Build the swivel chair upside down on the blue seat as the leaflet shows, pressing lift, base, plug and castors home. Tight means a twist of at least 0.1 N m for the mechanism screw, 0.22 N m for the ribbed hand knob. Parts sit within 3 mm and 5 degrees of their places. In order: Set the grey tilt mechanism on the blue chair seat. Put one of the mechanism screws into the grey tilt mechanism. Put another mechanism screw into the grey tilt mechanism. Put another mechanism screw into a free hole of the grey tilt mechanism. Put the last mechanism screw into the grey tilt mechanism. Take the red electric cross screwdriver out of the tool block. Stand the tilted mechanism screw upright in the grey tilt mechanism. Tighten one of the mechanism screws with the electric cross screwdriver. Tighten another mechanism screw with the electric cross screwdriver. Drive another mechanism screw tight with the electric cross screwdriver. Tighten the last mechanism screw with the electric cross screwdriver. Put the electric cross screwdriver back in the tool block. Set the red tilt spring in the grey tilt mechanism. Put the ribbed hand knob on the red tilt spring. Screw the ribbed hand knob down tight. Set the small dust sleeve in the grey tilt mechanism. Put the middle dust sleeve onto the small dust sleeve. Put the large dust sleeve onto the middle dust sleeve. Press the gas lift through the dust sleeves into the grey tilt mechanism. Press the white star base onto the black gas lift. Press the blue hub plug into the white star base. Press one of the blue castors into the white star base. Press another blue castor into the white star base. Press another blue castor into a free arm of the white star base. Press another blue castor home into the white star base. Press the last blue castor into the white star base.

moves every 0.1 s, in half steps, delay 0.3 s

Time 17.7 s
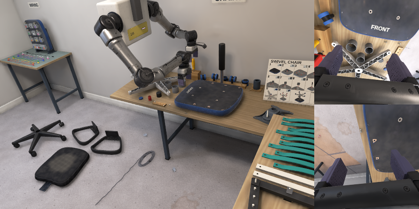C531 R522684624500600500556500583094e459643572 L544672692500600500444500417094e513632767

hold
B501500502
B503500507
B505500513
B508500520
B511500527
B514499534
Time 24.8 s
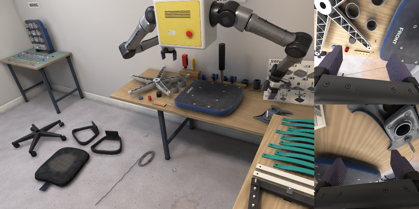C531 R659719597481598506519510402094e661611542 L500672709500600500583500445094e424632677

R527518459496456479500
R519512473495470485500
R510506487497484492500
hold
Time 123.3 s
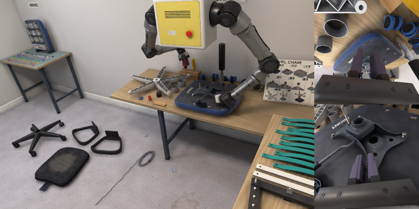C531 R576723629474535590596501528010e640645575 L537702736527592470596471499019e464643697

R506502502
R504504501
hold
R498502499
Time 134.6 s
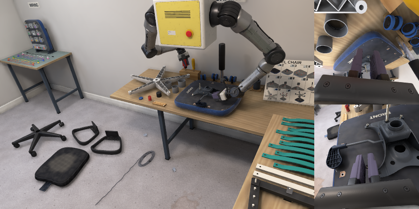C531 R572719626427535559563500578010e650636584 L537702735527592470596471499019e464643697

hold
hold
hold
hold
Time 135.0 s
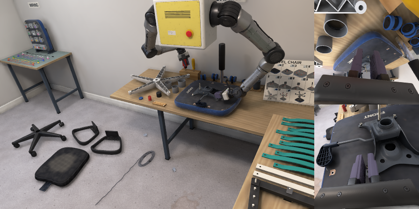C531 R575722629427535559563500578010e650636586 L537702735527592470596471499019e464643697

R500504500
R500506500
R499508502
R500510500
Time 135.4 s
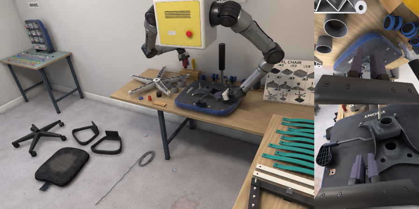C531 R575722629427535559563500578010e650636586 L537702736527592470596471499019e464643697

R500510500
R500510500
R500510500
R500510500
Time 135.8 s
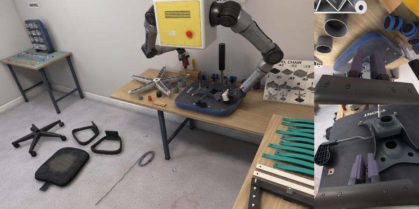C531 R575724629427535559563500578010e648638587 L537702736527592470596471499019e464643697

R500508500498500499500
R501506503
R501504503
R500500500
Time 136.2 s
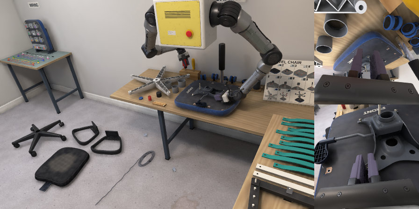C531 R575726629427535559563500578010e647639588 L537702735527592470596471499019e464643697

hold
hold
hold
hold
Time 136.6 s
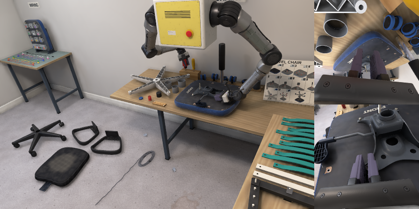C531 R575726629427535559563500578010e647639588 L537702736527592470596471499019e464643697

hold
R499500502500500500510
hold
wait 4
R504496501 L499496504502502501540
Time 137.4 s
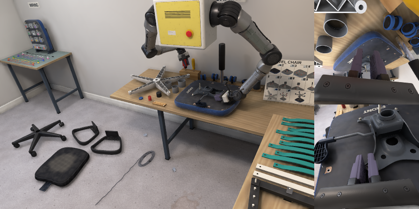C531 R575726629427535559563500578018e647639588 L537702736527592470596471499019e464643697

R509480495499502502500 L494480519509512504540
R515466489494508504500 L488462536518522509540
R519468486480520512500 L483448553527534513540
R516476483468534522500 L478444565532542517540
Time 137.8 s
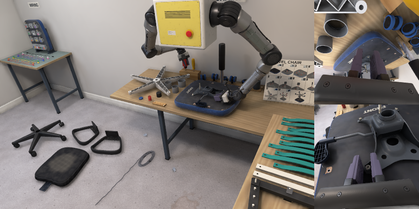C531 R575725628427535559563500578020e649637587 L536701736526592471596472497019e463642698

R511486483464540526500 L479450574531546519535
R511492483464542526500 L482462577527546517500
R514496482463542528500 L488474573521538513500
R514496482465542529500 L494486558514526508500
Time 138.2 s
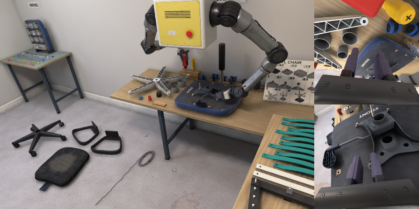C531 R579719625436539567577525559020e653634577 L532689751508599489592489462049e464634707

R514496482465542527500 L498496532507512503500
R514498480465542527500
R515500478467544528500 L500500500
R515500478468544530500e500494472
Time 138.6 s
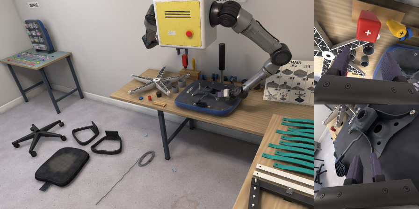C531 R582718621450546573581554521020e653633568 L530685763500600499582500443066e467629712

R515498478471544529500e501492477
R517500479471546529500
R515500478471546529500
R515500478472546527500
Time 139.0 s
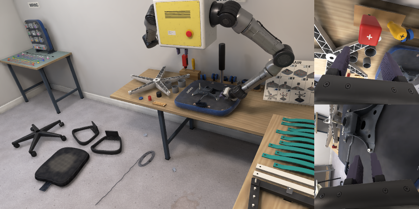C531 R586717616464555575567571480020e653631561 L530685763500600500582500443066e467629712

R518500477474546528500
R518502477474548528500
R516502476474550526500
R516500476477550525500e500494483
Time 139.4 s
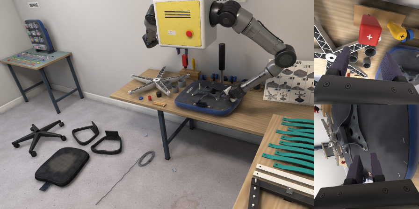C531 R589717612476563573541575449020e653630554 L530685763500600500582500443066e467629712

R517500474477550525500e501492486
R519502475477550525500e500492483
R519502475480552524500e499494482
R517502474480554524500
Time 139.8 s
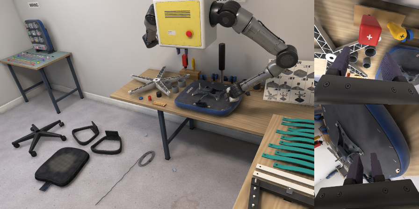C531 R593718606489573567501568427020e653628550 L530685763500600500582500443066e467629712

R517500473480554522500
R519500473478554522500
R519502473479554520500
R519502473482554519500
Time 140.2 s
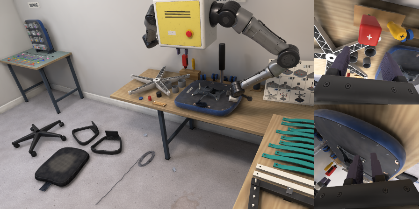C531 R597718601499582557459552425020e652626546 L530685763500600500582500443066e467629712

R520500471482554519500e504488489
R521500470482556519500e506488491
R523500470481556516500e504488491
R522500468481556514500e503486488
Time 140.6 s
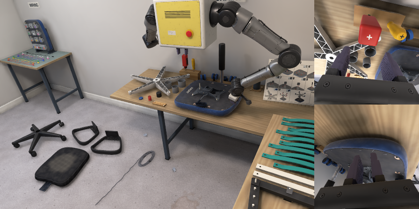C531 R601718594507590542424532444020e653624542 L530685763500600500582500443066e467629712

R522498468481556514500e505484487
R524500467481558514500e507484488
R525500465482558512500
R526498463480556512500
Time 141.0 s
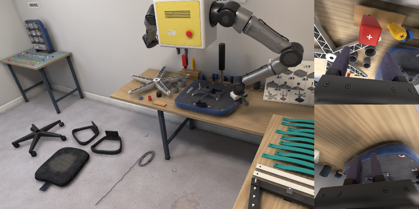C531 R606718586510597523402514483020e653621540 L530685763500600500582500443066e467629712

R526498461480556512500
R529498460481556510500
R524498467484546507500
R515498478489532506500
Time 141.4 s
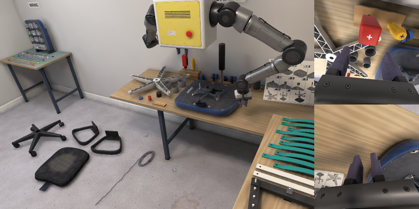C531 R612718578507600505404505526020e655617537 L530685763500600500582500443066e467629712

R506500490494516504500
R503500497
hold
hold
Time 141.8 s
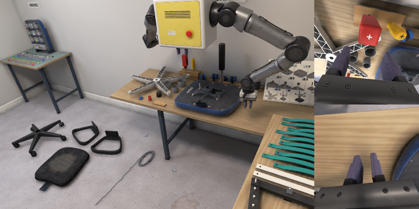C531 R616717573502600495413504549020e656613535 L530685763500600500582500443066e467629712

L512500518500502500487
L523504535
L526520538502502501500
L520538530502502501500
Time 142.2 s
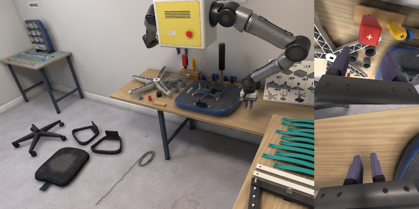C531 R616717573502600494413504550020e656613535 L532686766500600500582500443066e469629713

L509552514500502500500
L502558505
L500556500
L501548498
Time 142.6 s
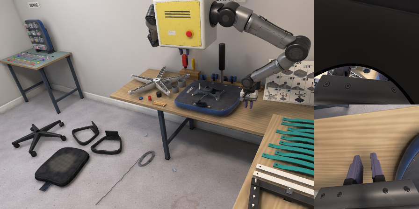C531 R616717573502600495413504549020e656613535 L535693771500600500581500442053e479629714

L500534500
L497520501
hold
L500502500
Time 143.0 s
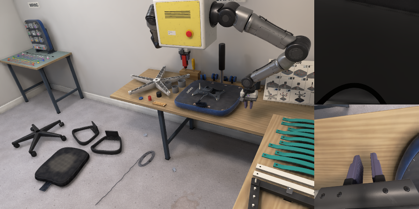C531 R616717573502600495413504549020e656613535 L536703771500600500581500442053e484632713

L501500498500500500460
L503500499500500500460
L500500500500500500460
hold
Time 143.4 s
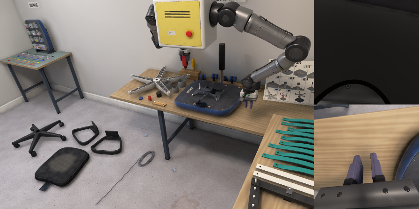C531 R616717573502600495413504549020e656613535 L535704771500600500581500442053e485632712

L500500500500500500460
L500500500500500500460
L500500500500500500490
L500500500500500500490
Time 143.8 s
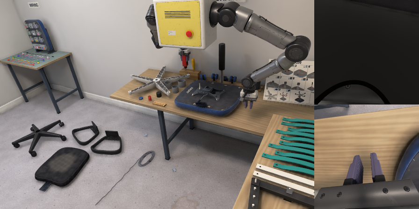C531 R616717573502600495413504549020e656613535 L535704771500600500581500442042e485632712

L500500500500500500490
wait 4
L500482500
L500462500
L499440502
L499430502
